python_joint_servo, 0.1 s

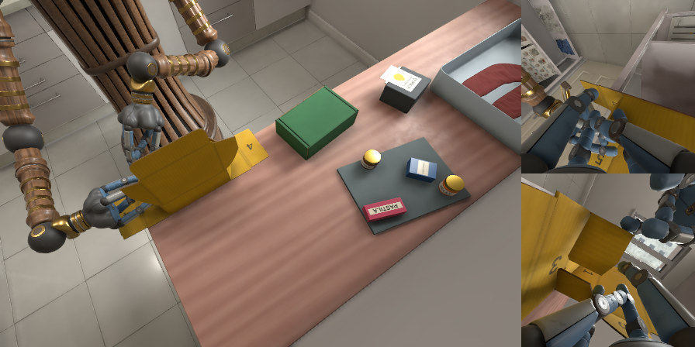R joints 46 37 -52 74 111 -87 -67, 723 -141 860, 0 99 -13, 26 13 96, 0, tips 0 29 160, 32 5 189, -1 37 190, -32 9 190. L joints 34 28 -75 125 27 -83 9, 597 -124 847, 44 -55 -71, -45 55 -70, 0, tips 0 -27 161, 32 -6 189, -1 -35 190, -29 -2 189. Torso joints 240. Base. Camera 1218 6 1575, -42 19 -89, 54 84 -8
right.servo_j([0.797, 0.654, -0.904, 1.284, 1.936, -1.527, -1.170])
right.gripper.move(0.000)
right.move_thumb(0.000, 0.029, 0.160)
right.move_index(0.032, 0.005, 0.189)
right.move_middle(-0.001, 0.037, 0.190)
right.move_ring(-0.032, 0.009, 0.190)
left.servo_j([0.585, 0.484, -1.302, 2.175, 0.471, -1.448, 0.149])
left.gripper.move(0.000)
left.move_thumb(0.000, -0.027, 0.161)
left.move_index(0.032, -0.006, 0.189)
left.move_middle(-0.001, -0.035, 0.190)
left.move_ring(-0.029, -0.002, 0.189)
torso.move(0.240)
base.move(0.000, 0.000, 0.000)

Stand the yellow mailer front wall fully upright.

right.servo_j([0.797, 0.638, -0.901, 1.280, 1.917, -1.522, -1.253])
right.move_thumb(0.000, 0.030, 0.159)
right.move_index(0.033, 0.005, 0.189)
right.move_middle(-0.001, 0.034, 0.189)
right.move_ring(-0.036, -0.031, 0.187)
left.servo_j([0.572, 0.500, -1.285, 2.162, 0.484, -1.440, 0.152])
left.move_thumb(0.000, -0.029, 0.159)
left.move_index(0.032, -0.005, 0.190)
left.move_middle(-0.001, -0.034, 0.190)
left.move_ring(-0.033, -0.003, 0.190)
torso.move(0.239)
